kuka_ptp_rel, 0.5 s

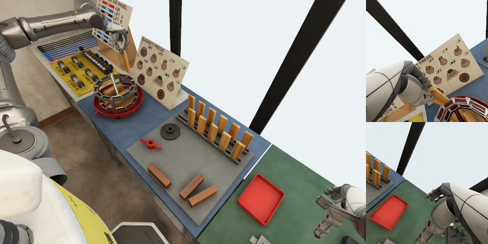R joints 69 95 -53 112 -96 67 -141, 558 -360 305, 0 0 -100, 100 0 0, 104, tips 9 -10 133, 25 112 135, 7 113 135, -11 113 131. L joints 74 103 -73 92 98 -53 13, 604 643 314, 0 0 -100, -100 -6 0, 7, tips 16 -36 135, 25 -59 136, 7 -60 136, -11 -47 60. Torso joints 747. Base. Camera 211 -175 782, 47 44 -77, 71 -70 3

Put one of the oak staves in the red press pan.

R: PTP_REL {A1 -0.05, A2 0.03, A3 -0.02, A4 0.05, A5 -0.03, A6 -0.07, A7 0.03}
L: PTP_REL {A1 -5.36, A2 -1.08, A3 -3.86, A4 2.01, A5 -2.85, A6 8.98, A7 3.03}
L: GRIP(0.0)
L: SET_thumb({thumb_x -1.3, thumb_y 0.9, thumb_z 0.2})
